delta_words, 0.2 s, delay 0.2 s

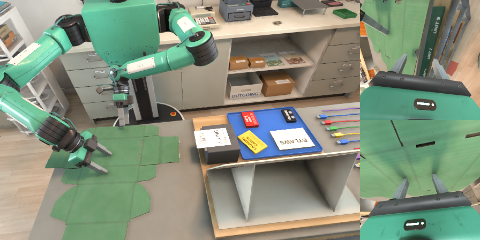R -305 641 436, 51 86 1, -3 0 100, 66. L -276 649 645, 3 76 -65, -5 65 76, 71. Base. Camera 659, -4 71 70, 100 5 0

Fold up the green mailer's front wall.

R left 9 down 11 away 29 tipleft 1 open 1 L right 3 up 1 near 1 cw 1 B500500500
